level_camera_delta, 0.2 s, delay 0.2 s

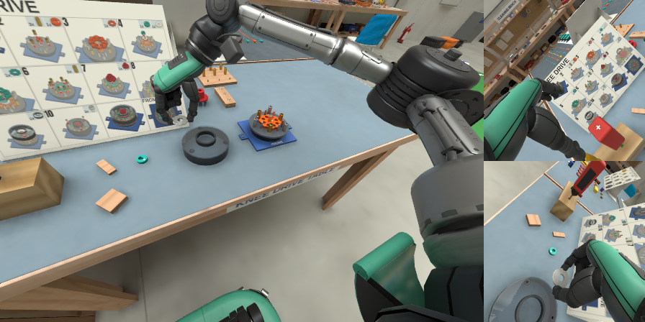R -113 259 340, 0 100 1, -94 0 -34, 16, tips 15 25 125, 15 68 125, 6 45 64, -10 42 58, -22 41 52. L -409 53 177, -2 98 18, 9 18 -98, 96, tips 15 12 123, 21 -106 124, 4 -106 125, -13 -107 122, -28 -104 102. Base. Head -26 35. Camera 1166, 9 75 65, 99 -12 0

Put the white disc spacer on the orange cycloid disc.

R606501550500522499485t500507499i501493499m500500500r500500501l501499501 L500499500500500500500t500500500m500500500 B500500500
